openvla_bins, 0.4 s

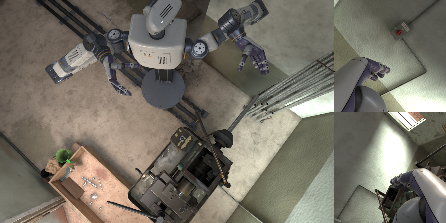R -141 -130 783, 96 28 1, -28 96 -7, 96, tips 15 -12 123, 21 106 124, 4 106 125, -13 107 122, -28 104 102. L 350 -170 790, -5 100 -4, -98 -5 -17, 96, tips 15 12 123, 21 -106 124, 4 -106 125, -13 -107 122, -28 -104 102. Camera 1408, 0 -18 -98

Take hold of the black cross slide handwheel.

102 126 128 128 131 146 255 128 128 128 128 128 128 128 128 128 128 128 128 128 128 128 111 159 122 128 131 146 255 128 128 128 128 128 128 128 128 128 128 128 128 128 128 128
